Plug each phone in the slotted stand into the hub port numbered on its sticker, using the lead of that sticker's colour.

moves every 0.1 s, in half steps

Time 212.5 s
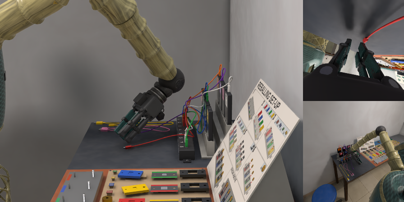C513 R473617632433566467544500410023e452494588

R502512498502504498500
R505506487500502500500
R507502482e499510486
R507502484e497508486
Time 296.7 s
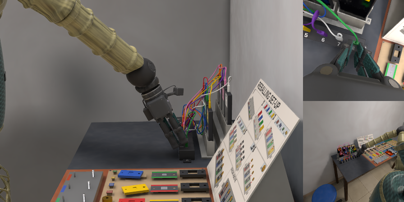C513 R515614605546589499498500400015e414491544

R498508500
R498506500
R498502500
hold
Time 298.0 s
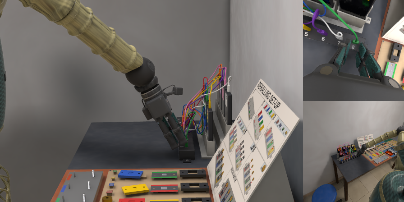C513 R514613605545589498497499400026e413490544

R461448518501500506500e468474494
R444436534e460466496
R439436551499500496500e463462499
R438442566498500488500e470466504
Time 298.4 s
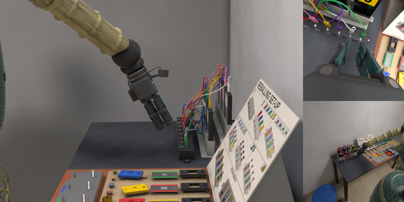C513 R502599614546589499497500400026e406483543

R442448577498500480500e481476506
R450452584499500474500e495486507
R463454589500500471500
R476456593500500471500
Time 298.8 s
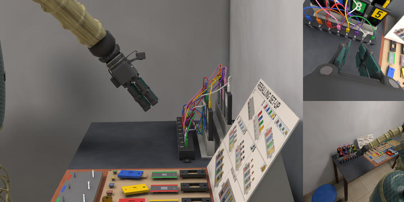C513 R492589633562578497497499400026e405479546

R490462590501500473500
R498468582501498477500
R505476562501498484500
R508484539500500490500
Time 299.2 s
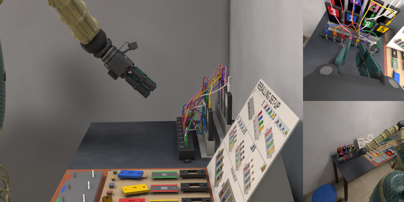C513 R492583648573568497497499400026e414475556

R506492519501500494500
R504496509
hold
hold
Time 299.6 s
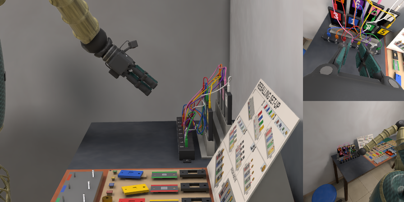C513 R493582650574567498497499400026e416475558

hold
R498500500500500500540
R498500500500500500540
R500500500500500500540
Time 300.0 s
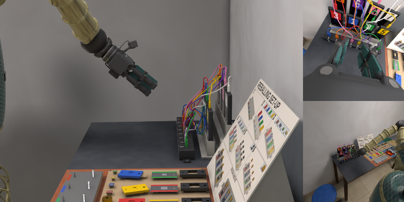C513 R493582650574567498497500400049e416475558

R500500500500500500540
R500500500500500500540
R500500502500500500540
R500498502500500500523
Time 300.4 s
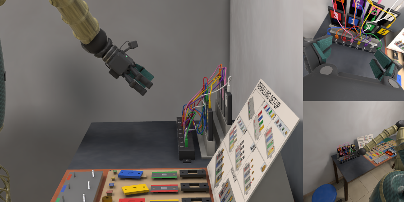C513 R493582650574567498497500400112e416475558

hold
R498500500
hold
hold
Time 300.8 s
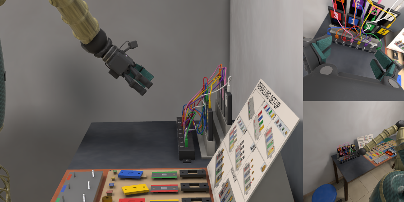C513 R493582650574567498497500400112e416475558

hold
hold
hold
hold
